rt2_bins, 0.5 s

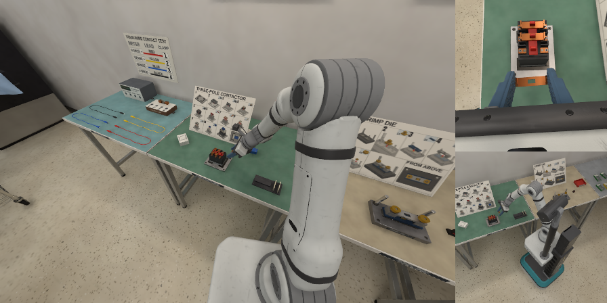R 534 222 124, 19 57 -80, 97 -25 5, 44. Base. Head 9 46. Camera 3 162 687, 69 10 -72, 15 -99 0

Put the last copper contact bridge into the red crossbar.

0 144 167 117 131 137 123 172 128 128 128 128 128
